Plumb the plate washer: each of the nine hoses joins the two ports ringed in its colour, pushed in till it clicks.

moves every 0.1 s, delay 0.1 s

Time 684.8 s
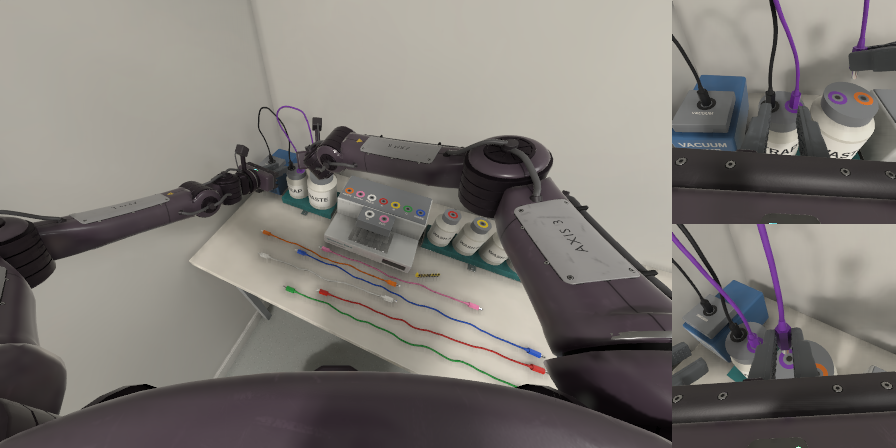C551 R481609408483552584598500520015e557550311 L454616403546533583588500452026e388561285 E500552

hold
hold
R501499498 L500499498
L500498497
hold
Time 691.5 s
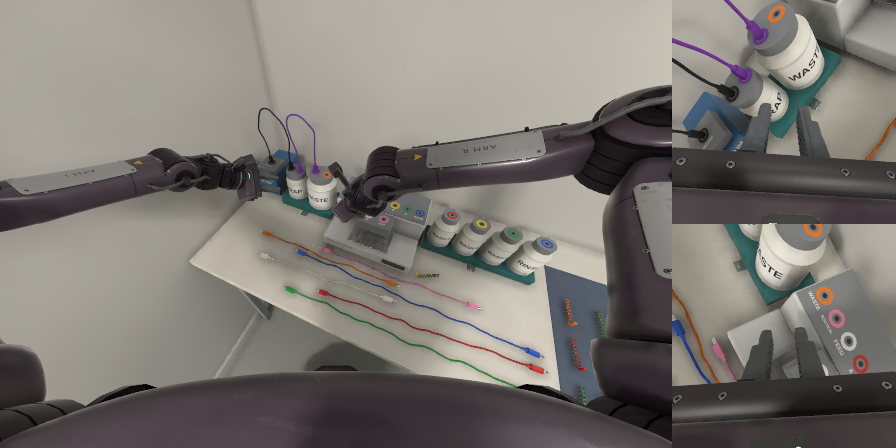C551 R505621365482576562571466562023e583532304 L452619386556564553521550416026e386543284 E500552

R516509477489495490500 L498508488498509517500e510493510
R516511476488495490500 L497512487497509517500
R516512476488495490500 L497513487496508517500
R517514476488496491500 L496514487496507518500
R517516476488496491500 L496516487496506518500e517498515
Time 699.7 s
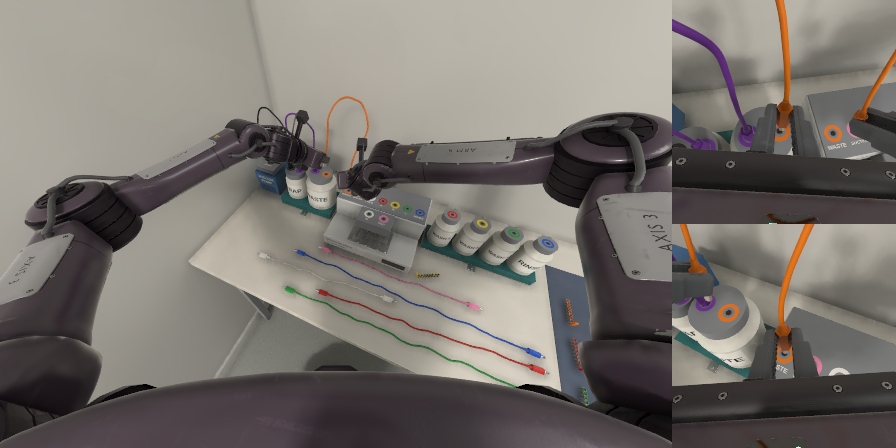C551 R511617392492560580599500510015e579540306 L490609405550561562578500437014e409562301 E500552

hold
hold
L500499499
hold
R500502500502500501500 L501501499502500499500
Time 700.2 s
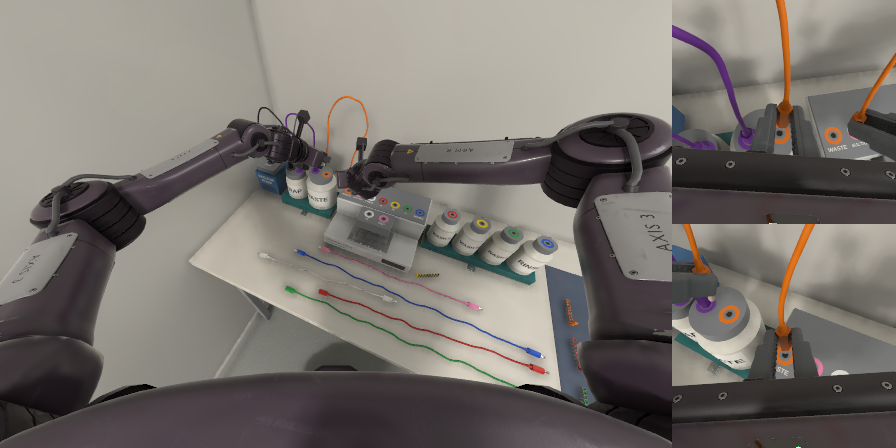C551 R511617393492560580599500511015e579540307 L491609405550561562578500437014e410562302 E500552

R499507500505500501500 L501505499505500496500
R499513501510500501500 L500512499508500494500
R498517502513499501500 L499516500511500492500
R498518501512499502500 L499517500510501492500e497520492
R499514500508500501500e495517502 L499514499507500494500e501513497
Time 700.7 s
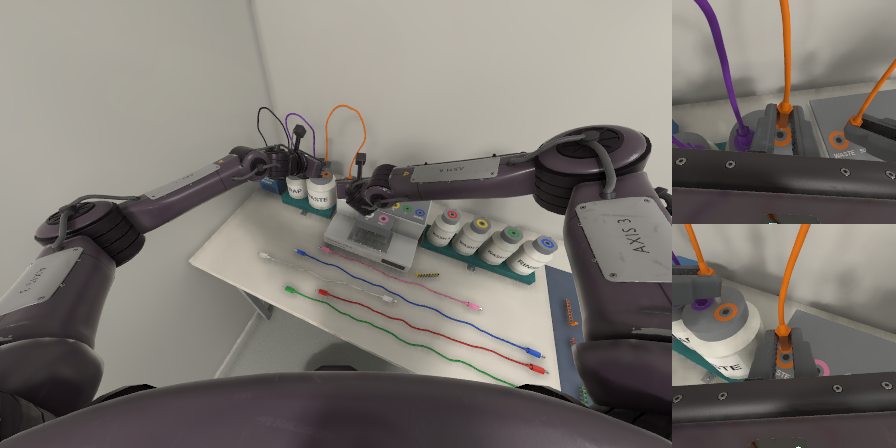C551 R510624394490547588599500511015e578544307 L491615406555547568578500437014e407569299 E500552

R501511499504500500500 L500510499e504509499
R502510499 L501509498501500500500
R501508499 L501508498
R500509499498500500500 L500508499499500501500
R500508499 L500508499
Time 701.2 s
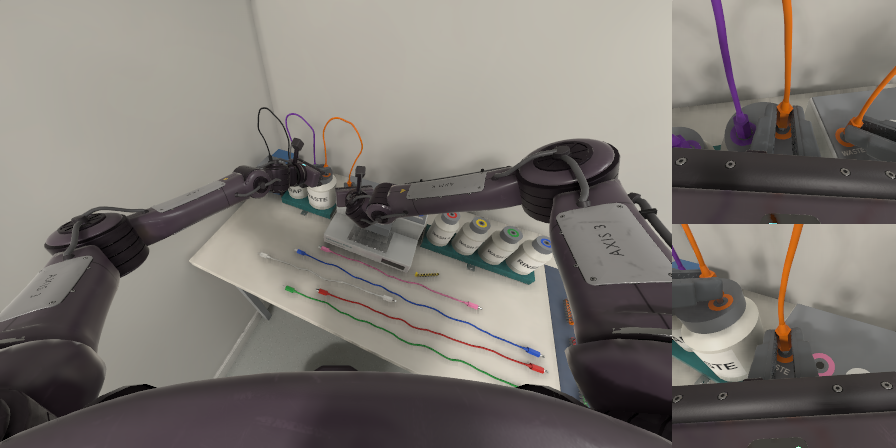C551 R510628395490541590599500511015e577549309 L491620407557541571578500437014e407573298 E500552

hold
hold
hold
R500507499
R500506499 L500506499
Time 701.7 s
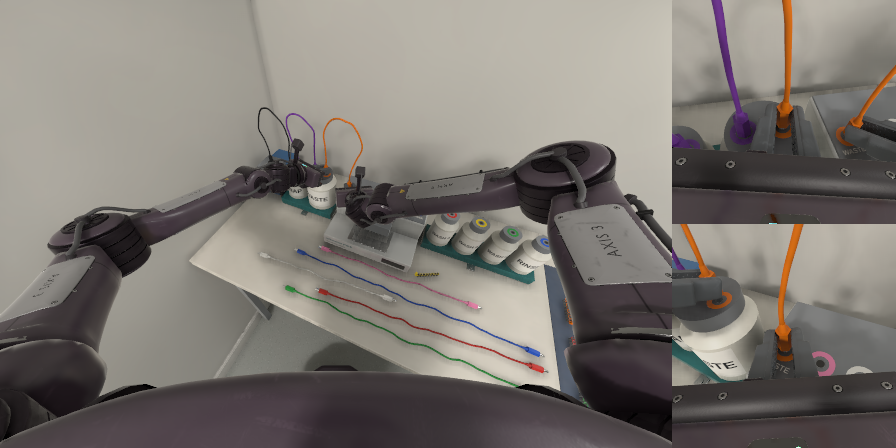C551 R510629395490542590599500511015e576550309 L491621407557542571578500437014e407574298 E500552

R500509499 L500509499498500502500
R500513499497499500500 L500513498
R500517499496499499500 L500517498497500502500
R500520498495499499500 L500520498
R500524498494499499500 L499524498495500503500
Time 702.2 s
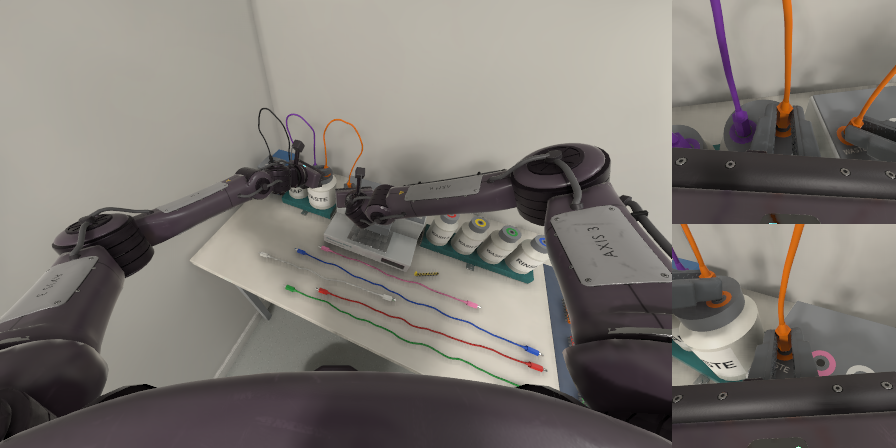C551 R510630397490541591599500510015e576551311 L491621408557541571578501437014e408575300 E500552

R500526498493499499500 L499526498
R500526498 L499526498494501504500
hold
hold
L499522498
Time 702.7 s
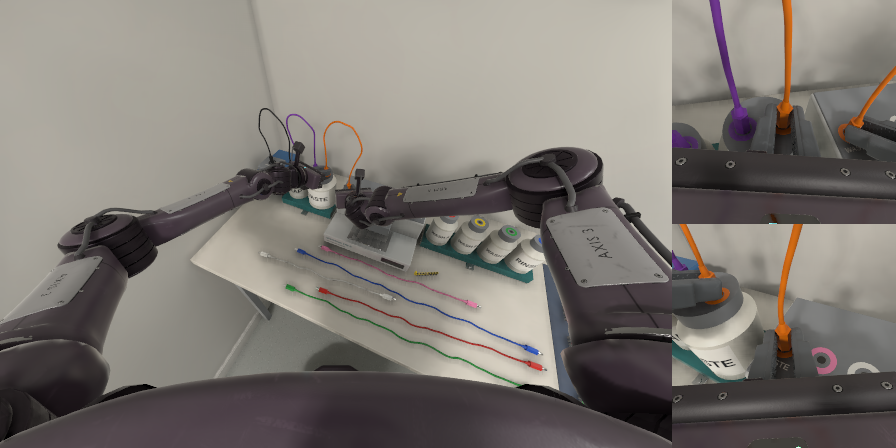C551 R510631397491541591600501510015e575553312 L491622409557542571578501437014e409575301 E500552

R500519498494499499500 L499519498495500503500
R500514498495499499500 L499513498496500502500
R500507498497499499500 L500507499497500501500
R500501499498499499500e500496500 L500501499499500500500
R500498499499499500500e501494501 L500497499500500500500
R500497499
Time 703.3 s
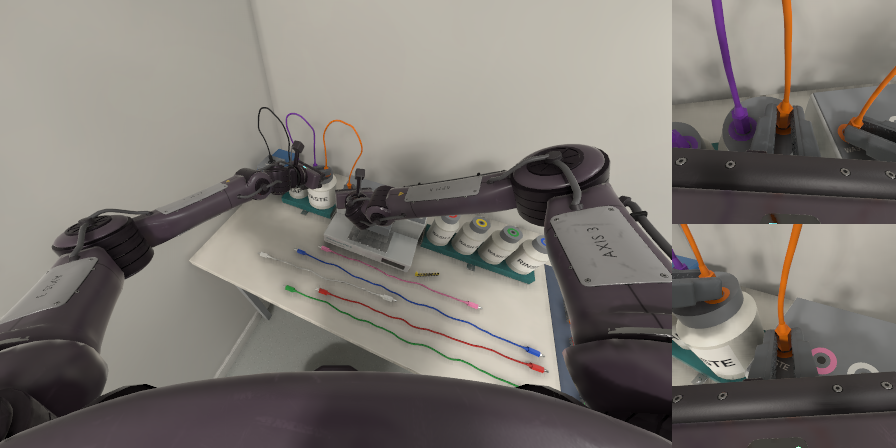C551 R510631395491542590599500510015e576551309 L491622407557542571578500437014e408575298 E500552

hold
L500497498
hold
R500497499500500500512 L500497498500500500512
hold
hold
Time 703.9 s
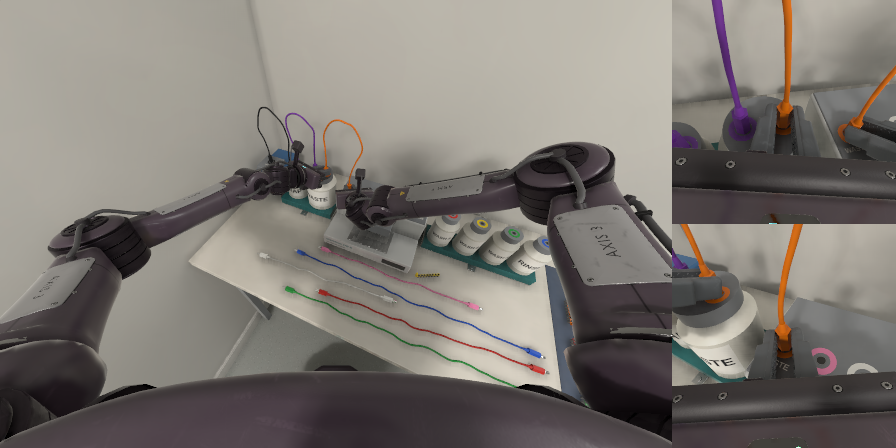C551 R510631394490543590599500511015e577550308 L491622406557542570578500437014e407574296 E500552

hold
hold
hold
R501501496 L499501497
R502498492 L496498494
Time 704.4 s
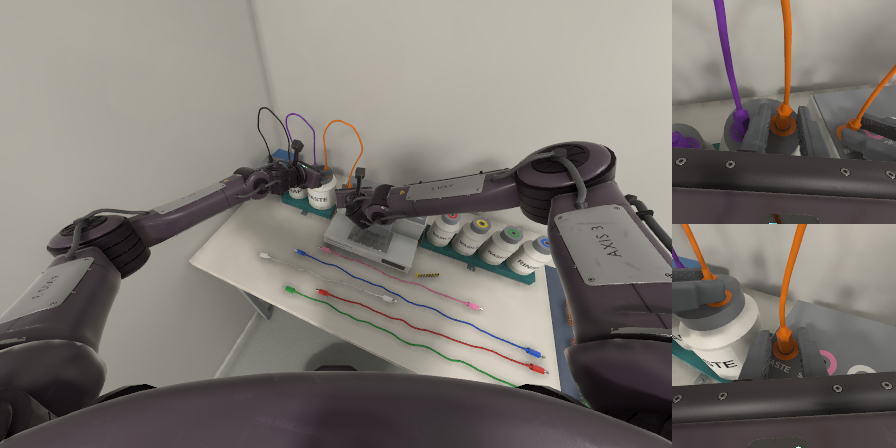C551 R510630394490542590599501511027e577550308 L491621406557542570578500437026e407574297 E500552

R503493484 L492493488500500500504
R503488475500499499500 L487488479e481492491
R507484470501497498500 L484486473500501502500
R514481469501494496500 L485485469500503504500
R521480471500491494500e534484483 L489487466500505506500
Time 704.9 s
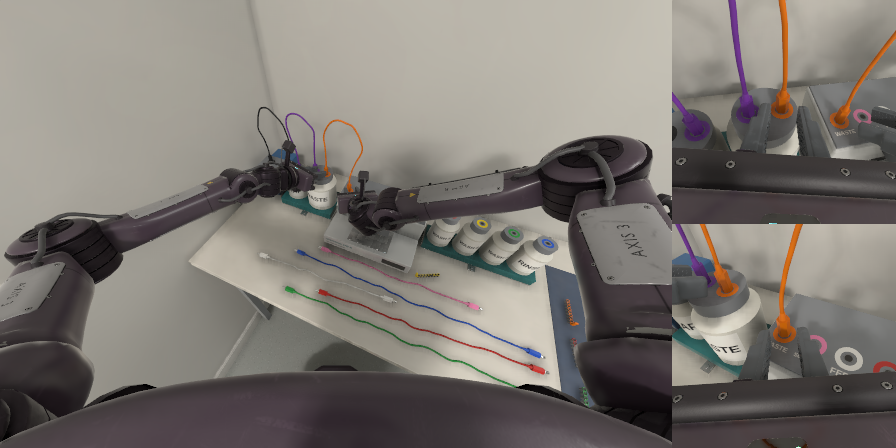C551 R512625385489542590599499513027e583546306 L485617398557543570578500437029e398571291 E500552

R527478473500488491500e546488473 L492488464499507509500
R531479474500486490500e549493466 L495490462498507510500
R531481474500485489500e550500459 L495491461498507510500
R531484473500485489500e548508453 L494494460498508511500
R530486473499485489500e543509449 L493494461497508511500
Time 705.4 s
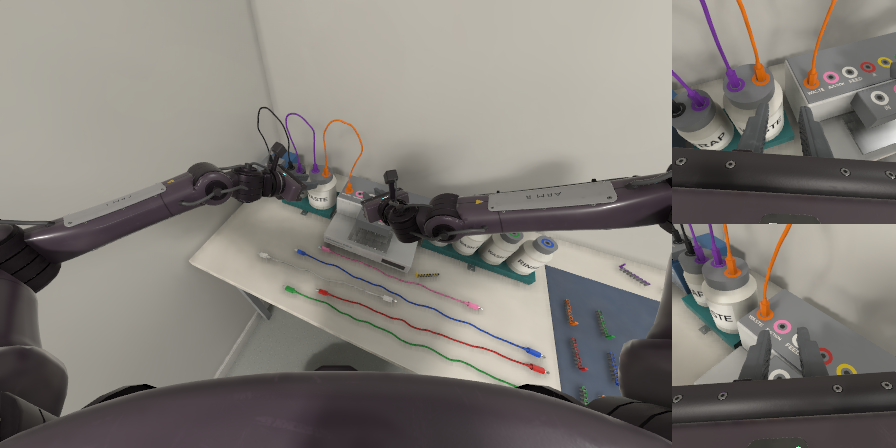C551 R526614370476545586592483535027e607540290 L480611378557553563569511428030e386563282 E500552

R530489474498485489500e535511449 L493496461497508510500
R530493474498485489500e529513448 L493498461497507510500
R531495473497486488500e522511450 L493499461496507510500
R532498472496486488500e515507454 L493500461496507510500
R532499473496486488500 L493501462496507510500
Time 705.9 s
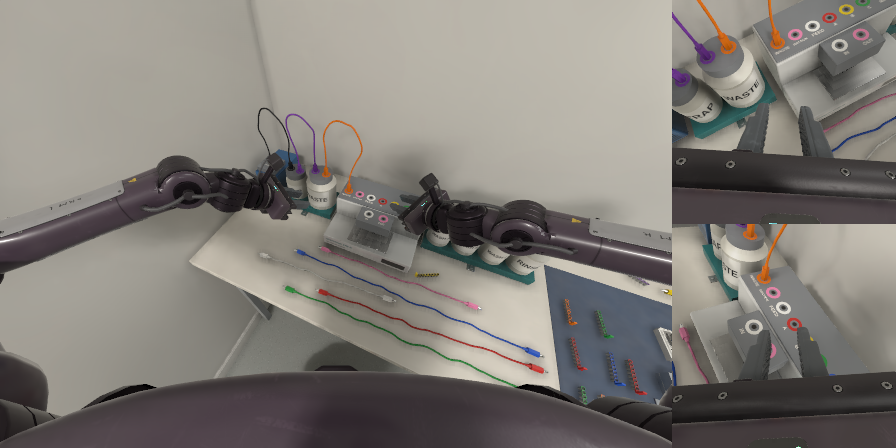C551 R541610358464553577576468557027e627546260 L477610360554566553557518420030e379557276 E500552

R531501473495487488500 L492501462496507511500
R532502473494488488500 L492501461495507510500
R532502472494487488500 L492502461495507510500
R531502472493488488500 L492502462495506510500
R531502474492488487500 L492501463494506510500
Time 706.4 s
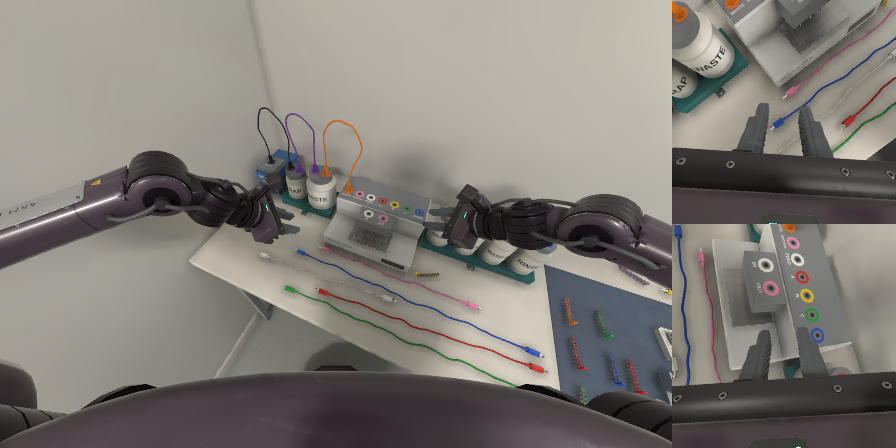C551 R560610341460569560547460578027e630551238 L472610337545580539540521411030e377553272 E500552

R528502478492488487500 L493501468494506510500
R521502483492489487500 L495501476494506510500
R514502489491490487500e500494510 L496502484494506510500e511490519
R507502494491490487500e500486531 L496502492494505510500e514488522
R503503497490490486500e498482539 L497501496493505510500e518486523
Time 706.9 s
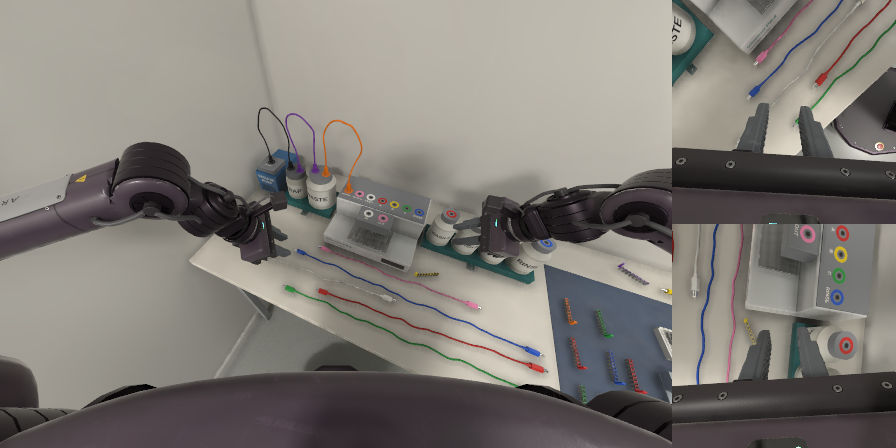C551 R573610331467585541520464591027e630551237 L469611322532591526526518405030e379549276 E500552

R501502498490491486500 L497502497493505510500e518483523
R502503496490491487500e493479538 L497505497494505510500e519483521
R502503495490491487500 L497506497494504510500e521482521
R503503495490492487500 L497507496493504510500e522482520
R502505496489493487500e483477540 L497509496493504510500e524483519
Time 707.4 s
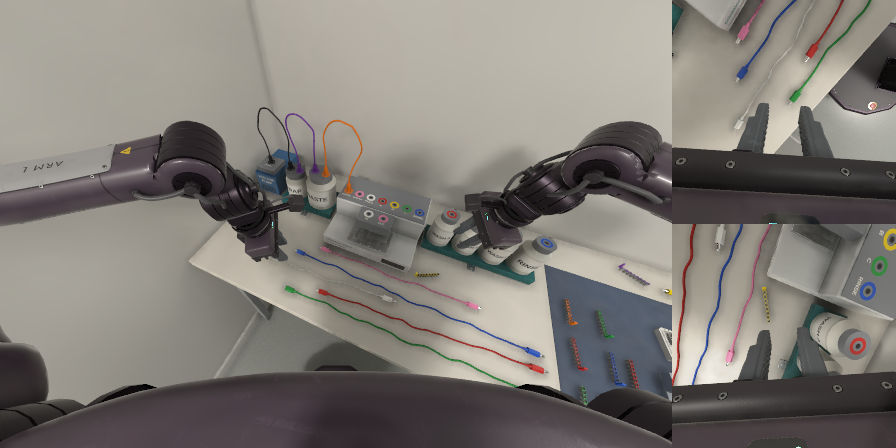C551 R574613329484597519495480598027e628541255 L468614320516598512515510402030e388540287 E500552

R502506497490494487500e480474538 L497510497493503510500e527485519
R502506497493496486500e478474533 L496511498494502511500e528484519
R502505497496497487500e480479527 L496510498496502511500e528485516
R502503498498498490500e484485519 L497507498499501508500e523488512
R501502498500500494500 L498504498500500505500e515493507
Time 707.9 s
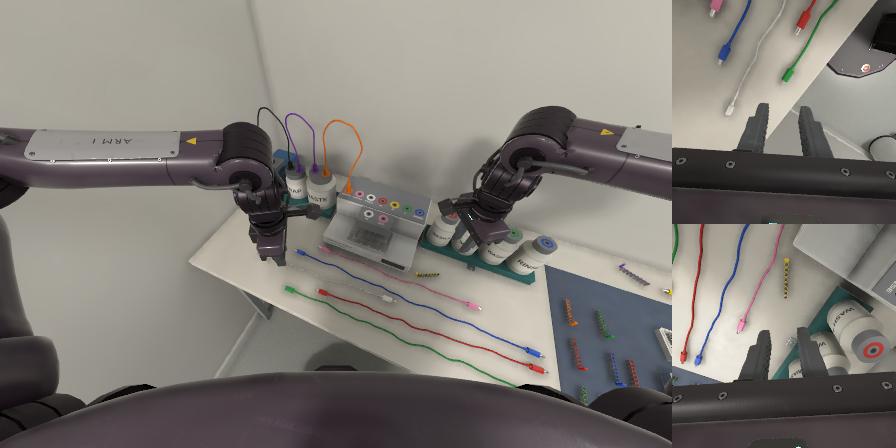C551 R576616327508600503483499598027e618529272 L466619319496600500509500400030e402531296 E500552

R500500498 L499502498
hold
L499500499500500500500
hold
hold
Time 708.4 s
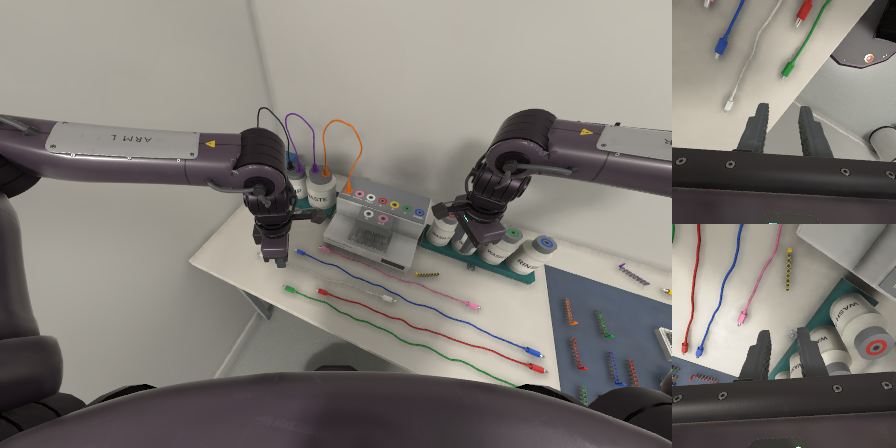C551 R576617327513599503483500598027e616527275 L466620319492600500509501400030e405529298 E500552

hold
R498499499
L498500498
hold
hold
L500499499
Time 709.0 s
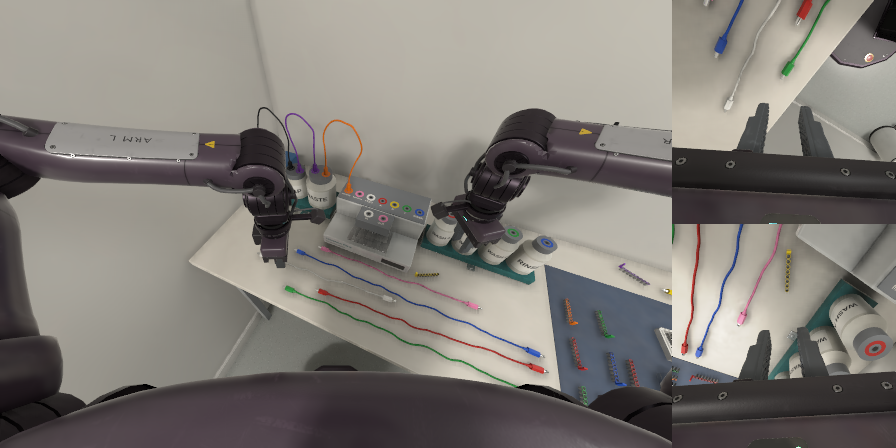C551 R576617327513599503483500598027e616527275 L465621319491600500509500400030e405529298 E500552

hold
B498494497
B493482492
R502500498 B487469487
B482459482
B479452478
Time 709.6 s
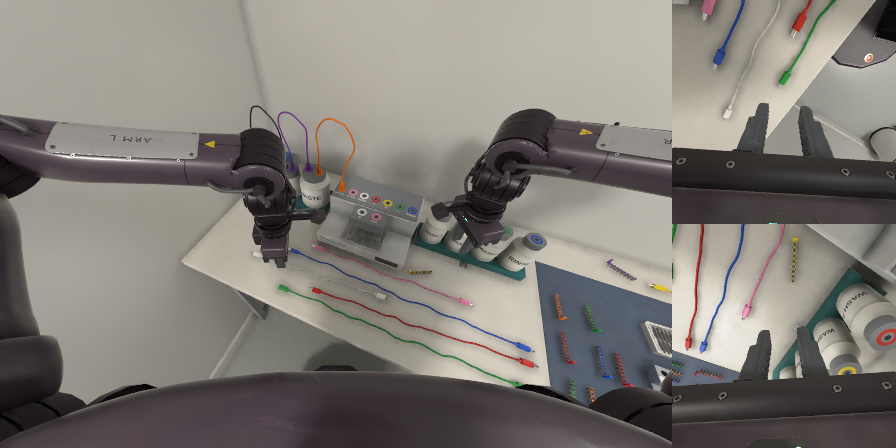C551 R577616327514599502482500598027e619527273 L467621319492600499509500400030e408529297 E500552

B478448477
B479450479
B482456481
B486465484
B490476489
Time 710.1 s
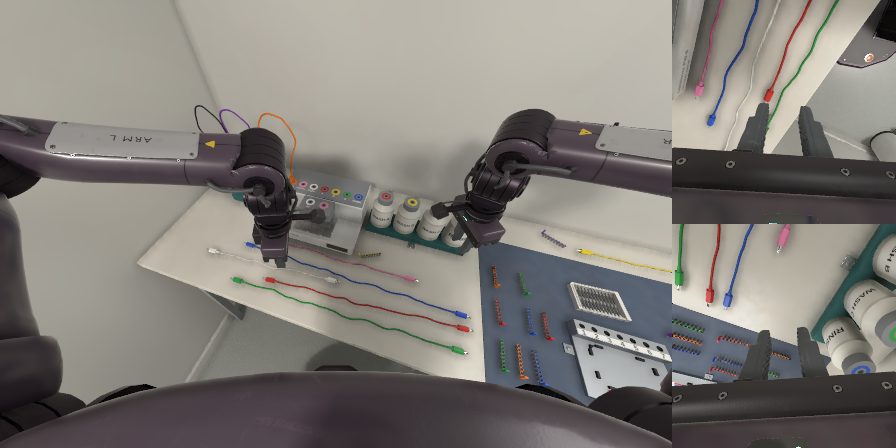C551 R575617328513599503483500598027e614527276 L465620320491600500508501400030e403529299 E500552

B495489495
B498494497
B497486494
B492472488
B488460483
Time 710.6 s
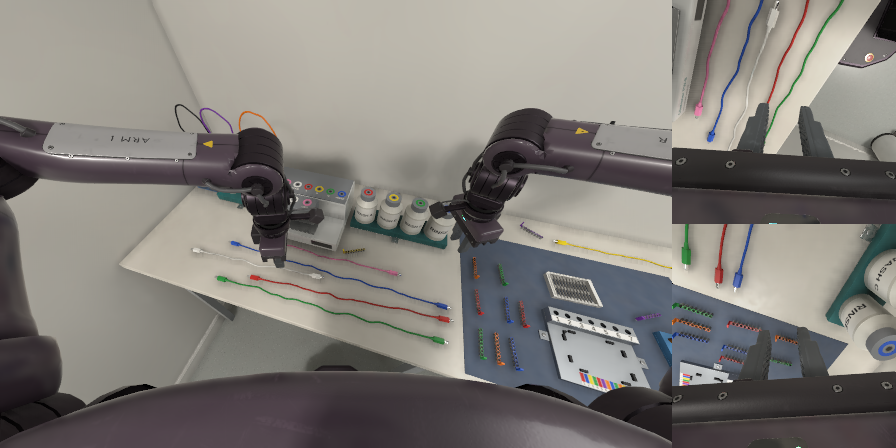C551 R576616328514599502482500598027e617527275 L466621320492600499509500400030e407529297 E500552

B486452479
B485448477
B485449478
B487453481
B490462484
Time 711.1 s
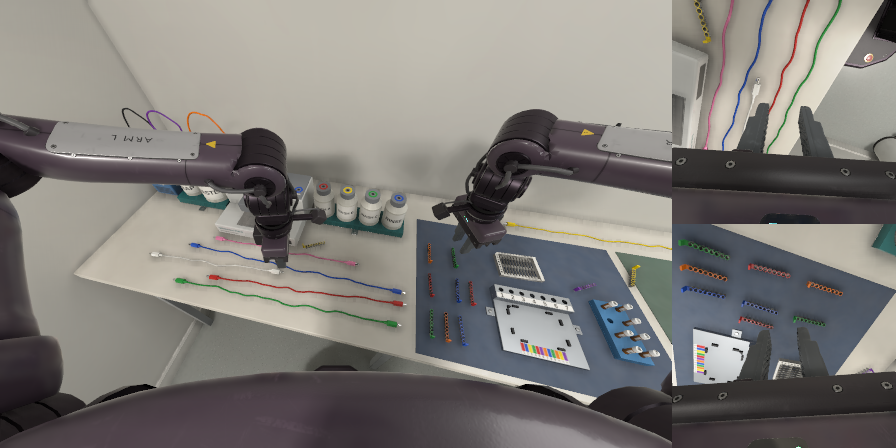C551 R576617327513599503483499598027e614527275 L465620319491600500508501400030e403529298 E500552

B492473488
B495485493
B498493496
B499490495
B497478490
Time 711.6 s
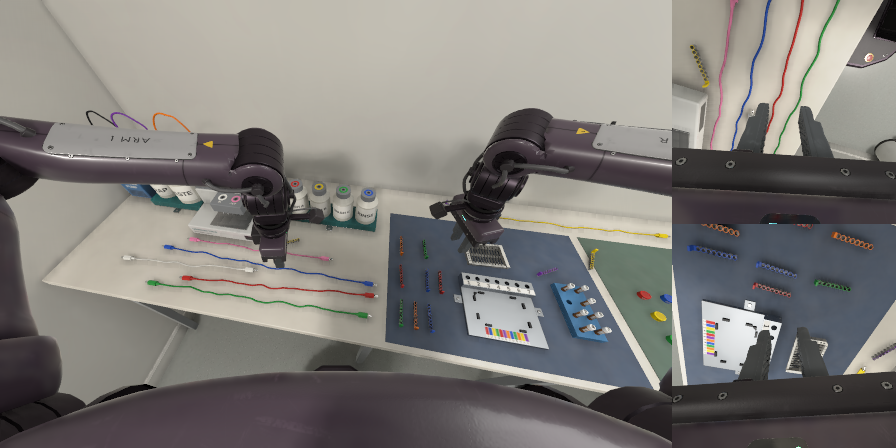C551 R575617328513599503482500598027e614527276 L464620320491600500509500400030e403529298 E500552

B495464485
B493454480
B492449477
B492448476
B492451478
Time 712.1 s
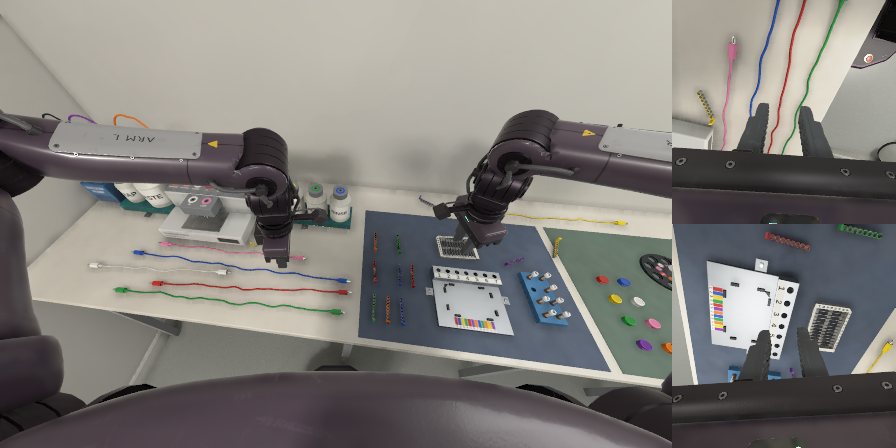C551 R577617327513599502483500598027e621527272 L467621319492600500509500400030e411529299 E500552

B493458481
B495468485
B497479490
B499490496
B504493496
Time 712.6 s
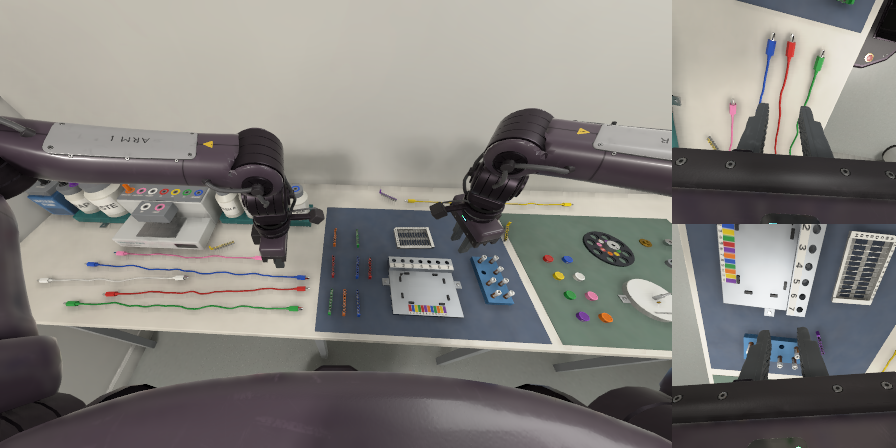C551 R575617328513599503482500598027e614527276 L464620320491600500509500400030e403529298 E500552

B512485492
B520471485
B527460480
B531453477
B532451476
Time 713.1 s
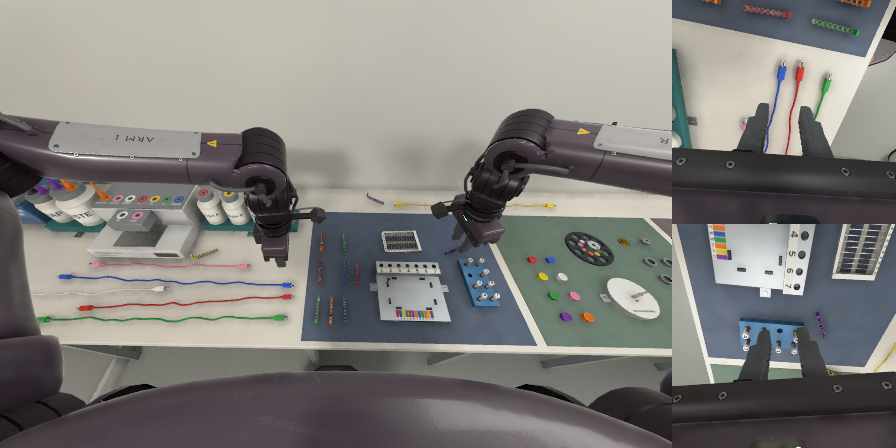C551 R578616328514599503482500598027e619527276 L467621320492600500509500400030e409529300 E500552

B530454477
B526462480
B519472486
B511484492
B505493496
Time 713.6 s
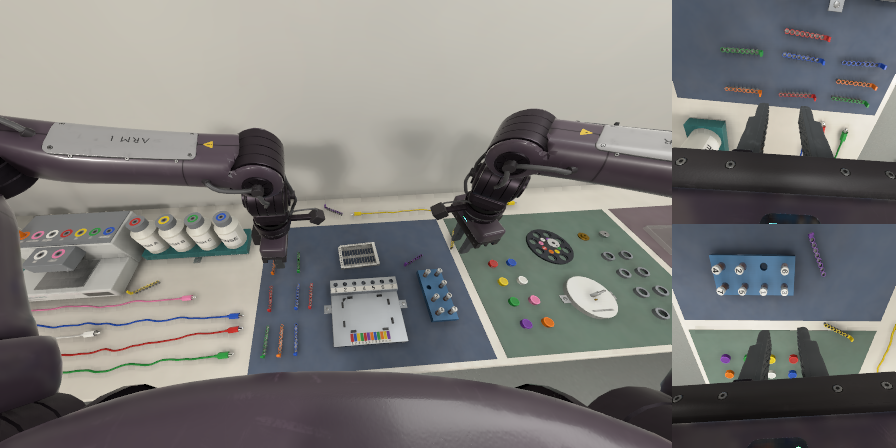C551 R575617327513599502483500598027e614527274 L464620318491600499509500400030e402529296 E500552

B507492494
B516481489
B527469483
B534461478
B537456475
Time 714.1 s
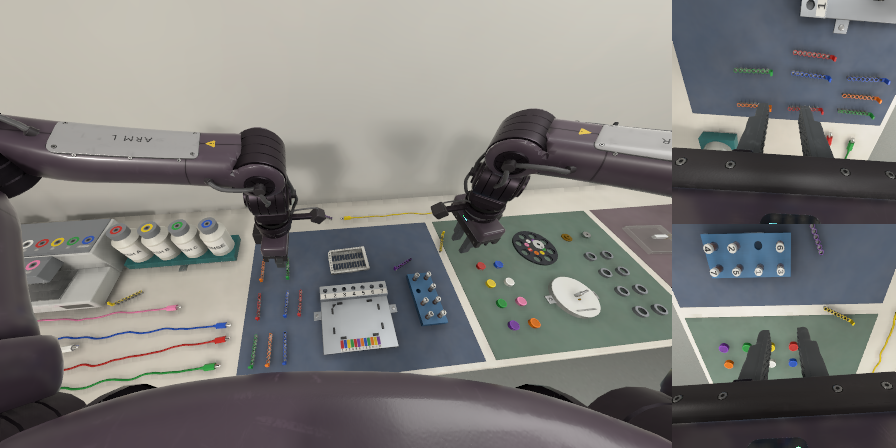C551 R577616329514599503482499598027e619527278 L467620321492600500508501400030e409529301 E500552

B537456475
B534461477
B527469482
B518479488
B508491495
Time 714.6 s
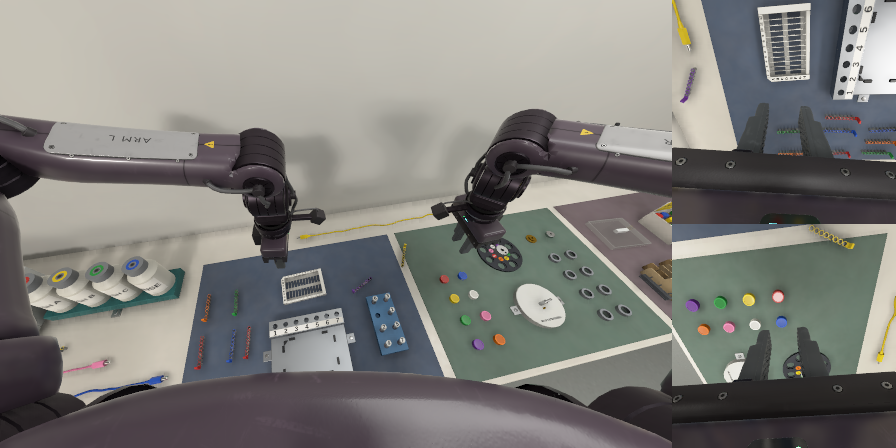C551 R575617326513599502483500598027e614527273 L465620318491600499509500400030e403529296 E500552

hold
hold
hold
hold
hold
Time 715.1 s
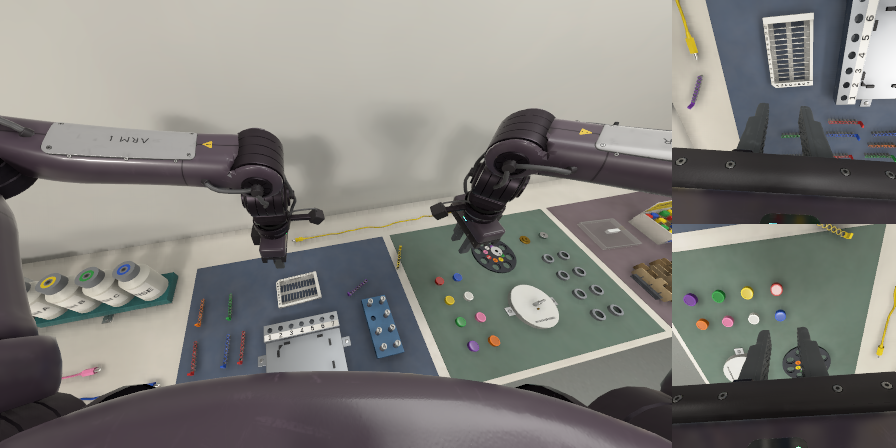C551 R576616327514599503482499598027e617527276 L465620319492600500509501400030e406529298 E500552

hold
hold
hold
hold
L500496505e507492501
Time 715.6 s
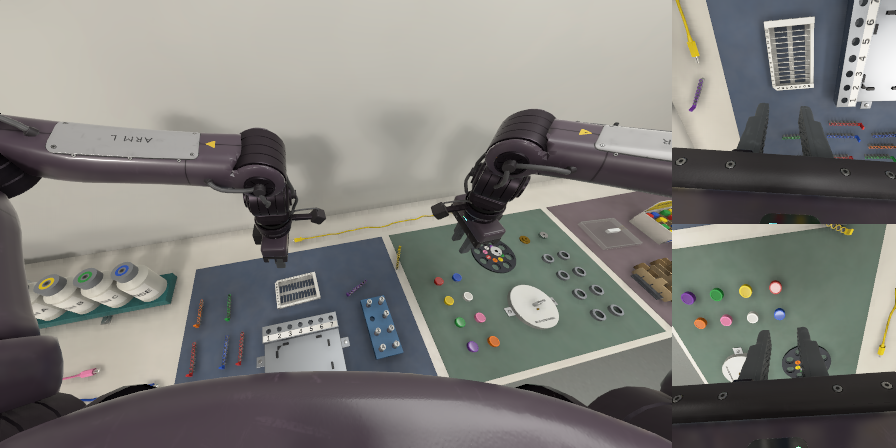C551 R576617327513599502483500598027e615527275 L465621319491600499509500400030e405529298 E500552

L503492514500500501500e516484503
L506486527500499503500e527474504
L508483537499499504500e538467504
L510483543499499504500e546470504
L510486547500499504500e548484507
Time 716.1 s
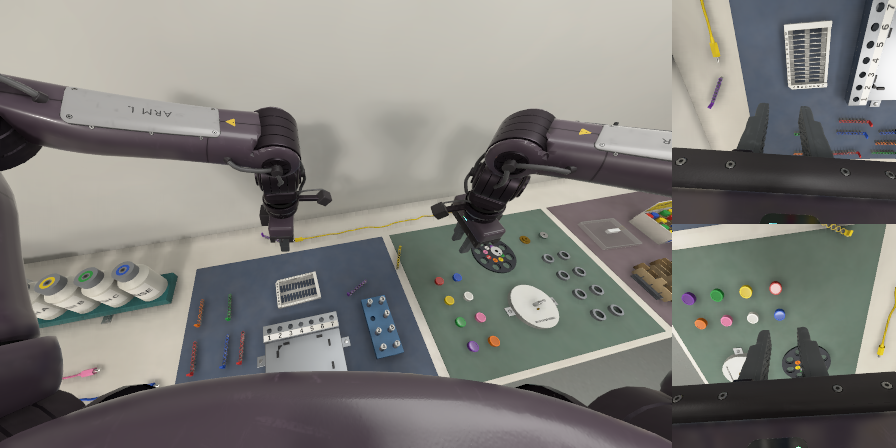C551 R576617327513599503483500598027e616527275 L467616328488599499509500400030e416518299 E500552

L509491549500499504500e548499511
L508497548500499505500
L507503543500499506500
L506510536500498506500
L504522523500498505500
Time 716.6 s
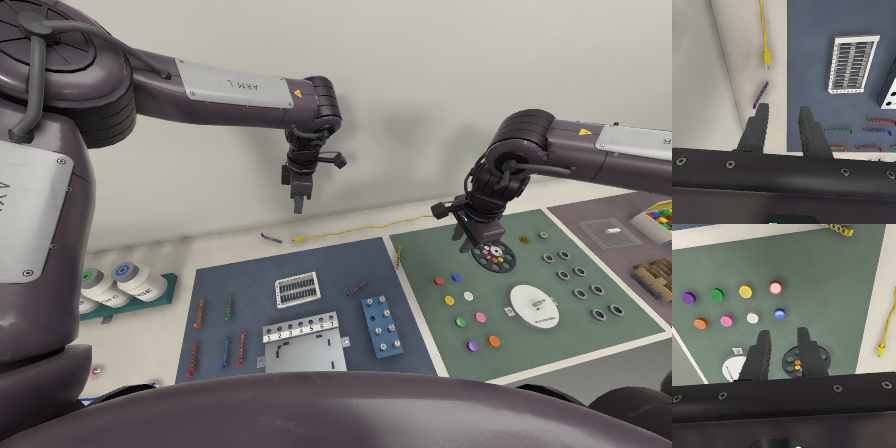C551 R576617327513599503483500598027e616527275 L473612357479598497512499401030e442518304 E500552

L501535511500499505500
L497545502501499504500
L497550499501499503500
L497550498500500503500
L498546498500500502500
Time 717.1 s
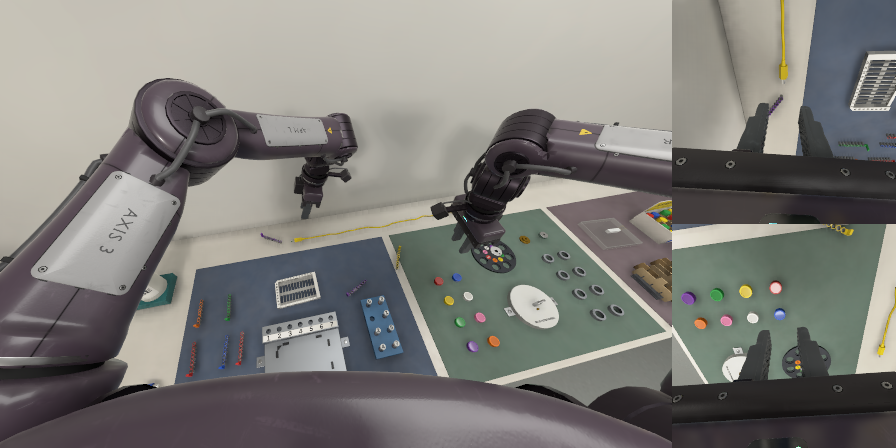C551 R576617327513599503483500598027e615527275 L474632364471595496514500401030e456535308 E500552

L499534498
L499522498500500501500e511527497
L498510498e508518497
Le505510499
hold
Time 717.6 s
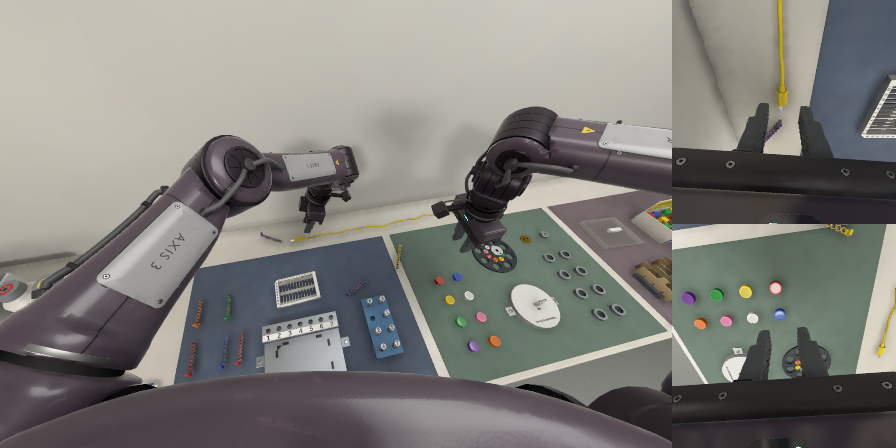C551 R576616327513599503483500598027e615527274 L474648364468595495514499401030e462549308 E500552

hold
hold
hold
L498498497
L498498496
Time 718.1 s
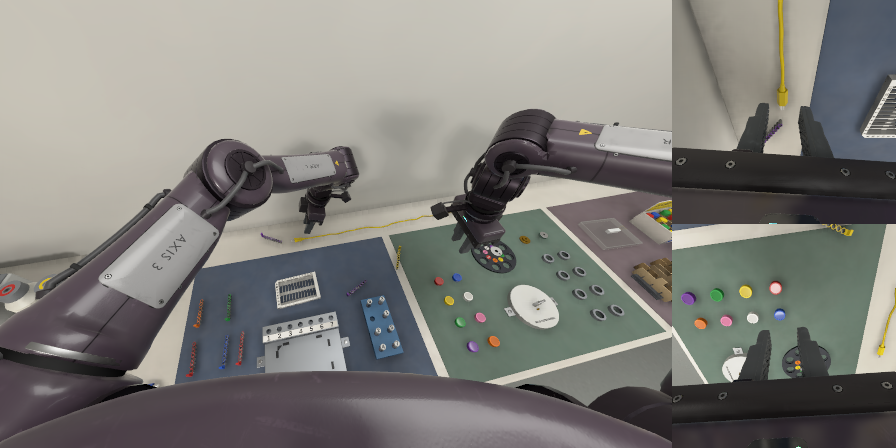C551 R576617327513599503483500598027e615527275 L474648364468595495514500401030e462550308 E500552

hold
hold
hold
L496504498501501500500
L492510497501503500500
L487517496500505500500
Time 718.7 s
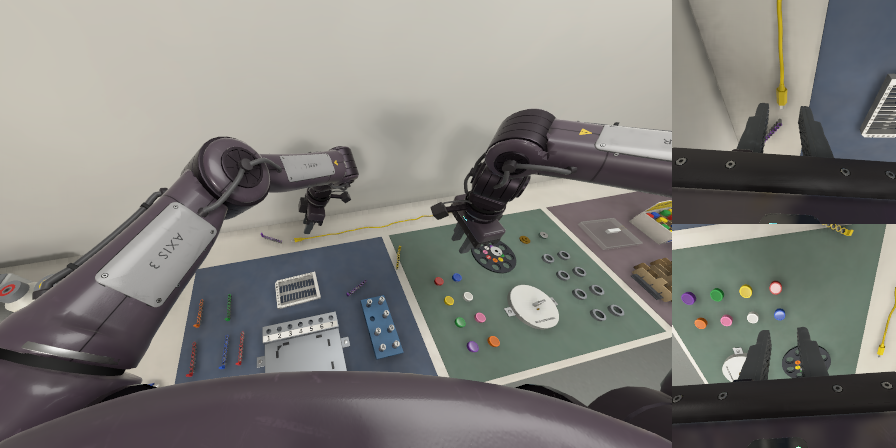C551 R576617327513599503483500598027e615527275 L473649364468595496514500401030e460549309 E500552

L484521497500507500500e490516502
L484523497500507500500e489520501
L486522497500505500500e492520499
L490519498500503500500e498520498
L494515498e501519497
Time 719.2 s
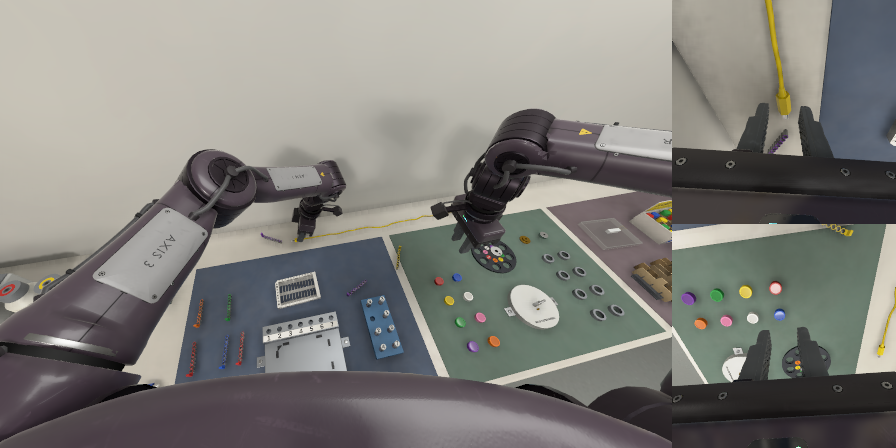C551 R576617327513599503483500598027e616527275 L467660363467594499503500400030e454556310 E500552

L496511498e503515496
L497507498
hold
hold
L498500498500500500478
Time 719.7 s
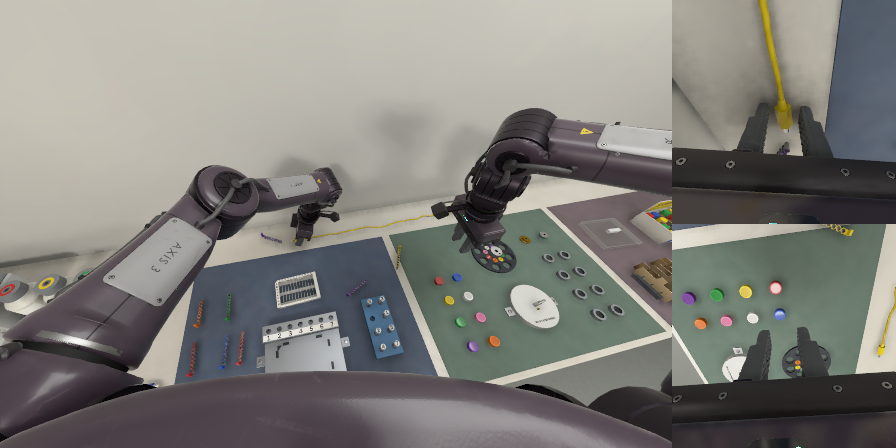C551 R576617327513599503483500598027e615527275 L465666363467594499502500400030e454561309 E500552

hold
hold
hold
hold
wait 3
R497499502500500500504 L498497497
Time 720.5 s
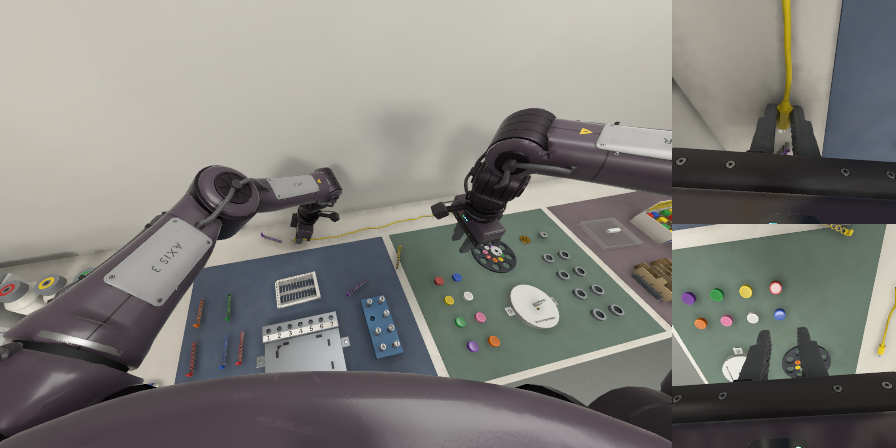C551 R576617327513599503483500598027e615527275 L465666363467594499502500400015e454561309 E500552

R495499506500499499500 L498492497
R491499512500498498500 L495483497
R488499517501498498500 L492476494
R486499521501497498500 L486471490
R485499523501497498500 L481469487
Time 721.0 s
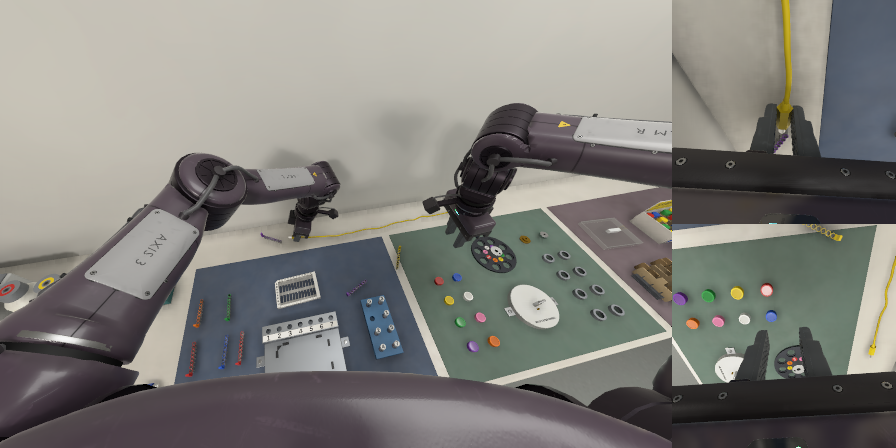C551 R573617333515599503480500598031e611525280 L463659362467594500502500400015e449555310 E500552

R484499525501497498500 L477468485
R484499526501497497500e473495524 L475469484
R483500527501496497500e470496524 L474471483500500500500
R483502529501496497500e469500523 L473474483
R482507530501496497500e467504523 L471479485
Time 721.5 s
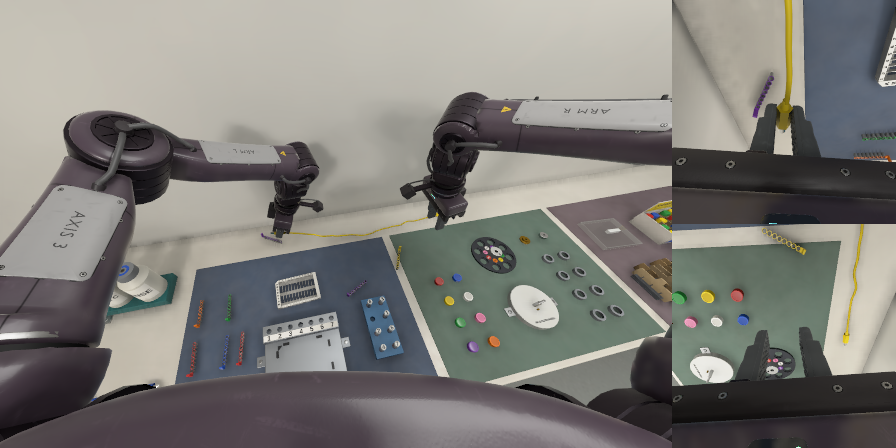C551 R565617347519598505474500597031e598523292 L452643355467595500502501400015e429540309 E500552

R481511530502496497500 L471483487
R482518529502496497500 L471488489
R484523528501497498500 L472491491
R485526526501497498500 L474493493
R486528524501497497500 L476495493e485496492
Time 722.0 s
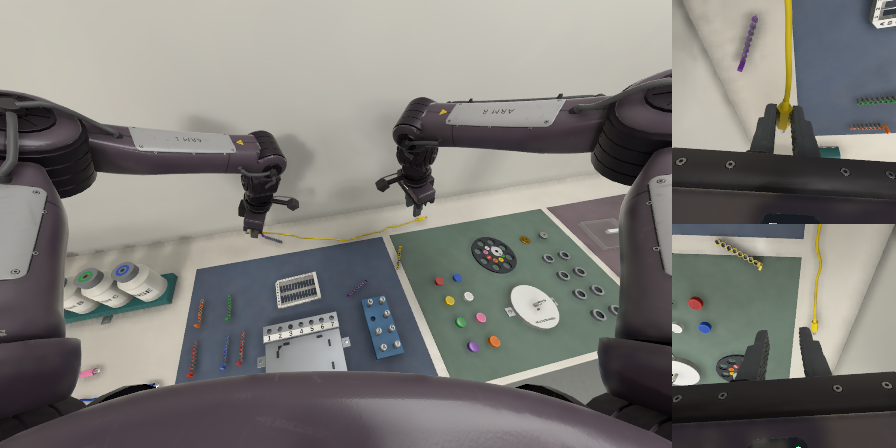C551 R556625364524597508468500595031e581528304 L437635349467595500502501400015e414533303 E500552

R487529523501497497500 L476496493e485495491
R487529522502496498500 L475497493e485497491
R490528518502496498500 L473498493e484499490
R492526514502497497500e472532505 L473499492e484500490
R496520508502497498500e481526501 L478499493
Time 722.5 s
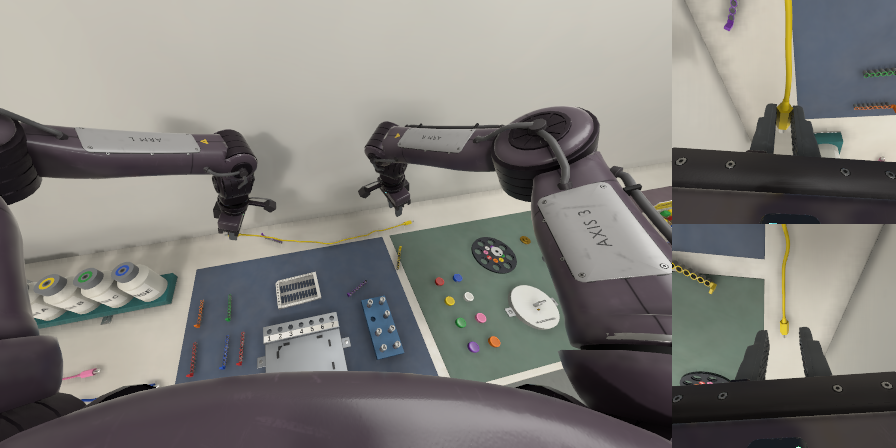C551 R548641377528595511462501592031e562542310 L423633345467595500502500400015e404531297 E500552

R500513502501498499500 L486499496
R502506499 L494499497
hold
hold
hold
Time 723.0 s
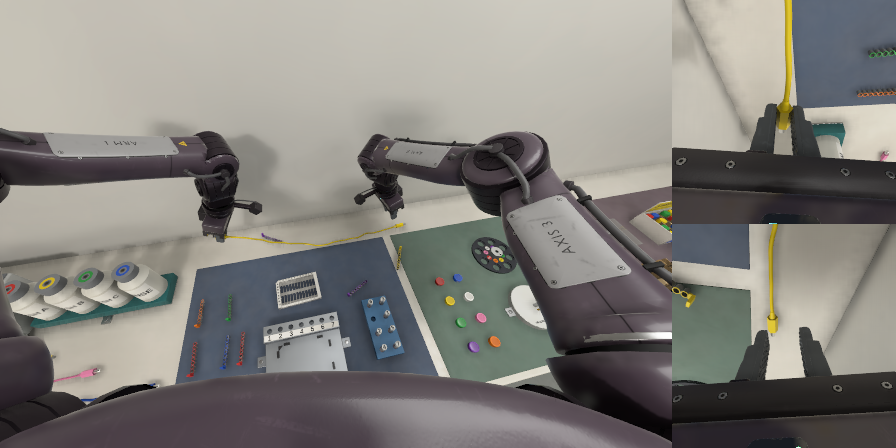C551 R547648379530595513459500591031e558549311 L416633344467595500502500400015e399531293 E500552

hold
hold
R502499497 L502499499
R504499497 L503499500
hold
hold
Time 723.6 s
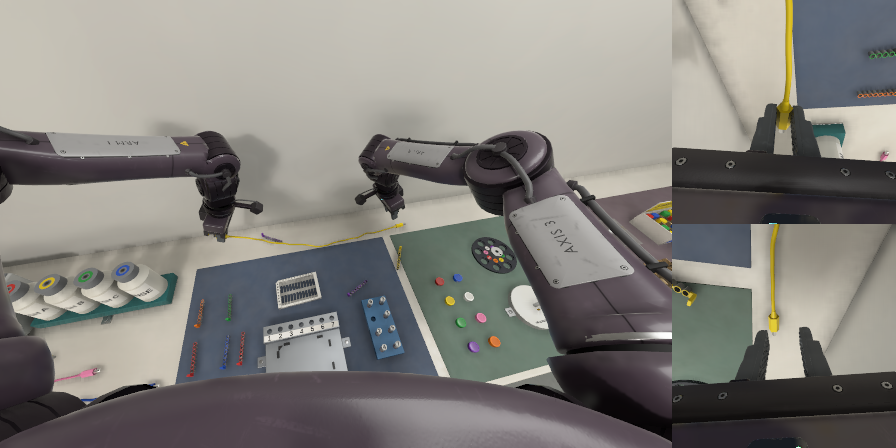C551 R548648379530595513459500591031e559548311 L416634344467595500502500400015e399531294 E500552

hold
R504503498500500500497
R508509498
R514516497e504516498
R518521497501500500500e506521500
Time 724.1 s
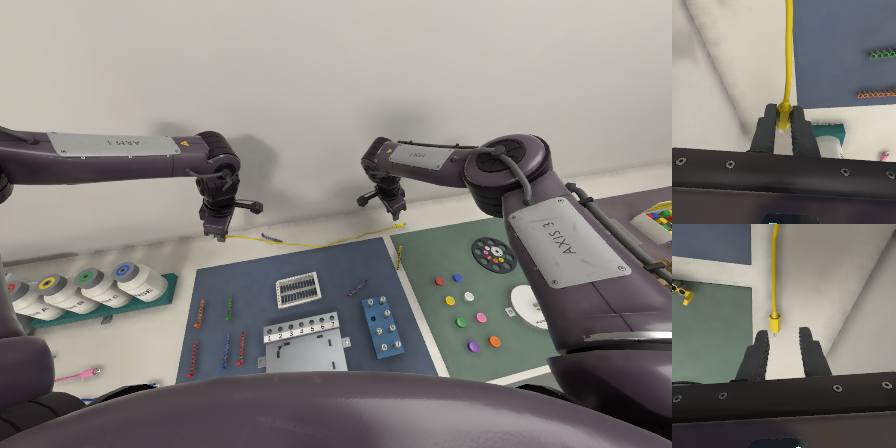C551 R550651379530595513459500591029e559550311 L416634344467595500502500400015e400531294 E500552

R519523498e505522498
R516522499e500522498
R511520498e496521498
R507516499e492519498
R504511499
